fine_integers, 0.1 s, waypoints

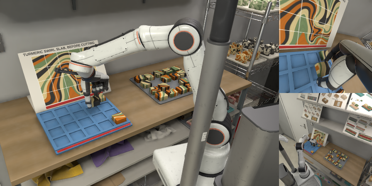R 498 387 78, 0 -1 -100, 88 -48 1, 44, tips 21 22 177, 21 110 178, 9 63 94, -14 59 84, -30 58 76. Base. Camera -507 507 724, 80 -29 -52, -32 -95 4
49832,38652,7834,26927,15970,-66,4363,2123,2158,17683,2085,11024,17816,863,6278,9423,-1374,5940,8425,-3035,5773,7647,0,0,0

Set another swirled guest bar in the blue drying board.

49767,38921,7607,26983,16056,-32,2878,2229,2615,17598,2199,10371,17709,864,6286,9424,-1389,5968,8392,-2980,5770,7645,5,86,2
